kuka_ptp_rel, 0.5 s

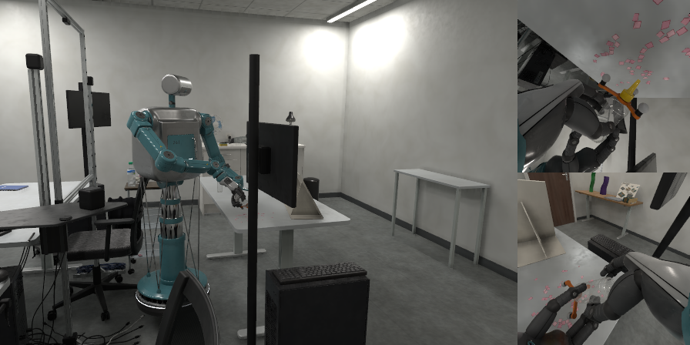R joints 53 3 -88 79 12 -58 117, 468 126 134, 4 54 -84, 97 -23 -10, 68, tips 15 7 124, 24 88 125, 7 90 125. L joints 0 24 -19 85 98 -34 138, 466 156 107, 90 -42 11, 21 65 73, 26, tips 14 -31 124, 23 -72 125, 6 -72 125. Torso joints 403. Base. Camera 1846 -1386 626, -62 76 -17, 77 63 1

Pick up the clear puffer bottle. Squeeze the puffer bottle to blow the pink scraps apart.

R: PTP_REL {A1 2.29, A2 6.15, A3 2.56, A4 11.44, A5 3.24, A6 -5.96, A7 -1.95}
R: GRIP(62.4)
R: SET_thumb({thumb_x 0.3, thumb_y 0.8, thumb_z 0.9})
R: SET_index({index_x -0.5, index_y -1.4, index_z -0.3})
R: SET_middle({middle_x 0.0, middle_y -1.7, middle_z -0.1})
L: PTP_REL {A1 -0.06, A2 0.27, A3 -0.11, A4 0.58, A5 -0.38, A6 0.18, A7 0.75}
L: GRIP(11.0)
